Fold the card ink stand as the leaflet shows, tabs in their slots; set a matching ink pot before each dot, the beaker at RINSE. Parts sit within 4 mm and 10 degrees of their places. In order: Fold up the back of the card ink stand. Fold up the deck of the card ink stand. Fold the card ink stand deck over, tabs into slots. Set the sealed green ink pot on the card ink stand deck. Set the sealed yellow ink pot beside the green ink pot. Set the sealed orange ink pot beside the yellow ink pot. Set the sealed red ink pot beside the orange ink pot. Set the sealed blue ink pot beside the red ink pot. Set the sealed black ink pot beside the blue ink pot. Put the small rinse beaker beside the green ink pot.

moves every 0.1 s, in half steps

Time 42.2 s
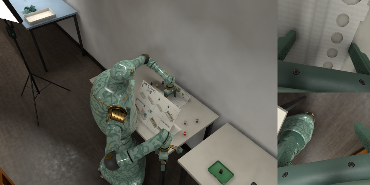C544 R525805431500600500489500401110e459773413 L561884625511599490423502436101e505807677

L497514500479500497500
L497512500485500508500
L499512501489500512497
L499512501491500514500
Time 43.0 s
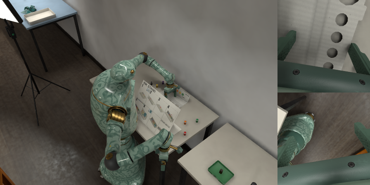C544 R525805431500600500489500401110e459773413 L561882625507597476423490437100e503805679

L499512501491500511500
L499512501492500512500
L500512503491500514500
L500510503489500512500
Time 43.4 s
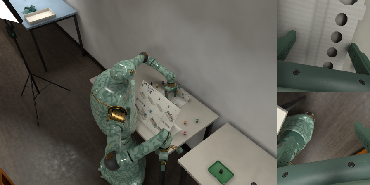C544 R525805431500600500489500401110e459773413 L561881625503596472424484437099e503805679

L500512503491500511500
L501512501492500512497
L501510501489500515500
L501508501486500518500
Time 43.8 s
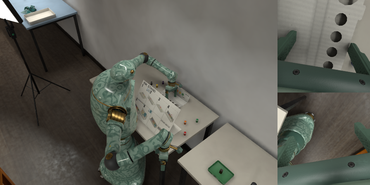C544 R525805431500600500489500401110e459773413 L561880625497595468425476438098e504806678

L501508501486500518500
L500508503486500518497
L499508501488500516497
L499508501488500516497
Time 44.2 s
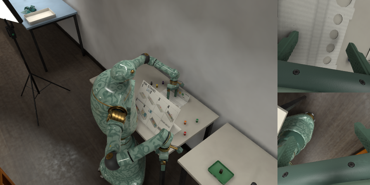C544 R526805431500600500489500401110e459773413 L562879626488591461428465440091e506807677

L497508500488500513497
L499508499488500513497
L497508497
L495510497495502507497
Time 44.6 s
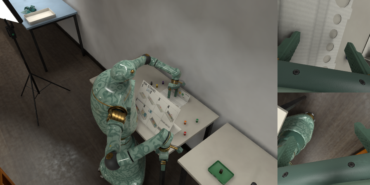C544 R526805431500600500489500401110e459773413 L563878627483588456430457442086e508808675

hold
hold
L492512494509506508504
L491514492522512513500
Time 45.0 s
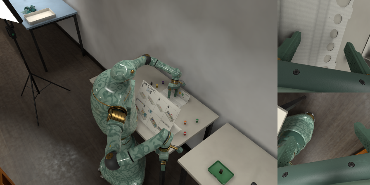C544 R526805431500600500489500401110e459773413 L563878626481589459430458442086e509808675

L489516494528516513500
L489514494525514510503
L486514491520510501500
L485516489515506492512
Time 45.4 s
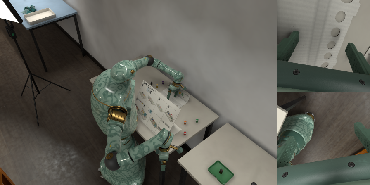C544 R526805431500600500489500401110e459773413 L562879626475595479427468440089e515808671

L486520491514502485500
L490526495515500481506
L490526495517500480500
L492526500515500481500
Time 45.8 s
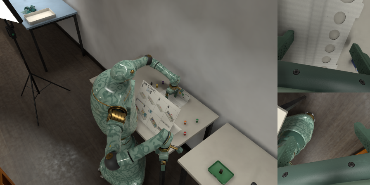C544 R526805431500600500489500401110e459773413 L560882624491599493423488438107e512808673

L493520498508502491500
hold
hold
L494510500
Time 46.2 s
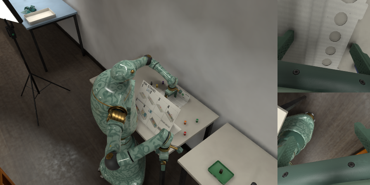C544 R526805431500600500489500401110e459773413 L560883624498600497422497438107e511808673

hold
hold
L496516498500498503500
L497522497501498499497
L499522499500498500500
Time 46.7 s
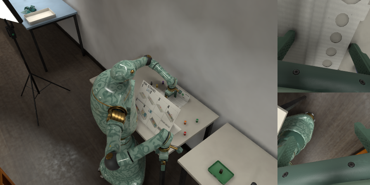C544 R525805431500600500489500401110e459773413 L560884624501600500422501437104e511809673

L499520499498500504497
hold
L497518500495500507497
L497518500494500505500
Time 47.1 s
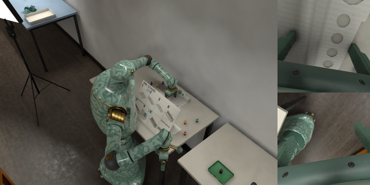C544 R525805431500600500489500401110e459773413 L561884624501600501422502437100e511809673

L497518500494500505497
hold
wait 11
L497518500485500498500
L497516500477500489500
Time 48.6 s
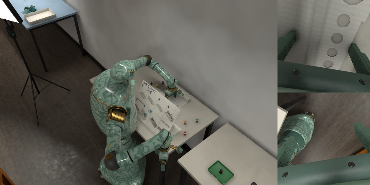C544 R525805431500600500489500401110e459773413 L561884624503600498423501437100e510808674

L497516500472500487500
L497516500474500489500
L497514500480500496500
L497514500487500506500
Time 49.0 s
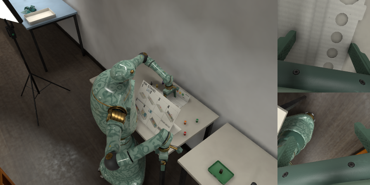C544 R525805431500600500489500401110e459773413 L561883624515597483422501437100e502806679

L499512501491500511500
L499512501491500511500
L499514501491500511500
L499514501492500509500
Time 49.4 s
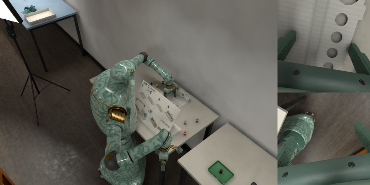C544 R525805431500600500489500401110e459773413 L561883624511597479422496437099e502805679

L499514501494500511500
L500514503494500511500
L500512503492500509500
L500512503492500509500
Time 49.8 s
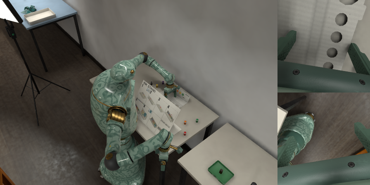C544 R525805431500600500489500401110e459773413 L561882624508597477423492437099e503805679

L500512503492500509500
L500514503494500511500
L500514503494500511497
L500514503492500509500
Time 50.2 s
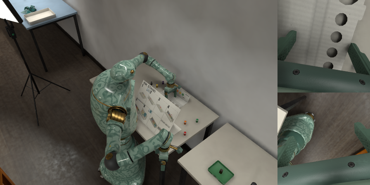C544 R525805431500600500489500401110e459773413 L561881624504596474423487438099e503805679

L500512503492500509500
L500512503492500509500
L500514503494500511500
L500514503494500511500
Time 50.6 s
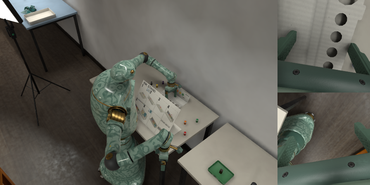C544 R525805431500600500489500401110e459773413 L561881625501596471424482438098e504805678

L500514503
L500512503492500509500
L501510501489500515500
L501508501486500518500
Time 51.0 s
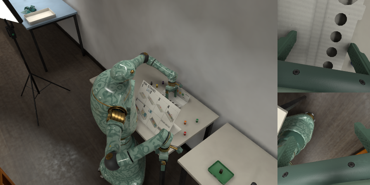C544 R525805431500600500489500401110e459773413 L561880625496594467425476439097e505806678

L500508503486500518497
L500508503486500518500
L500508503488500516500
L501510501489500515497
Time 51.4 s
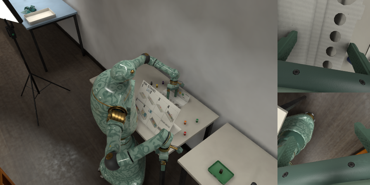C544 R526805431500600500489500401110e459773413 L562878625487591460428464441095e507806676

L501510501489500515500
L501510501488500513497
hold
L497514500497500505497
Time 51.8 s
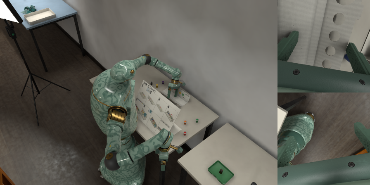C544 R526805431500600500489500401110e459773413 L563878626482587455430456443091e509807675

hold
L496514498498500504497
hold
L496512498498500504497
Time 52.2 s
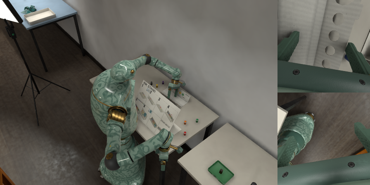C544 R526805431500600500489500401110e459773413 L563878626481587455430456443089e509807675

hold
hold
hold
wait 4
L493516495511506506507
